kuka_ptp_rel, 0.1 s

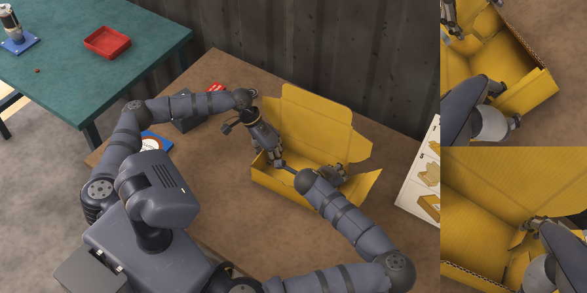R joints 91 42 -95 116 50 -74 81, 546 -120 67, 4 3 -100, 100 1 4, 96, tips -4 -3 122, 21 121 114, 4 129 112, -13 122 112, -29 118 91. L joints 83 35 -86 80 105 -67 -46, 571 114 30, -1 13 -99, -6 99 13, 10, tips 16 -49 121, 21 -74 125, 4 -74 124, -13 -73 121, -27 -74 109. Torso joints 559. Base. Camera -245 -552 1370, 44 46 -77, 64 -76 -9

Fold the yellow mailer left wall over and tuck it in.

L: GRIP(0.0)
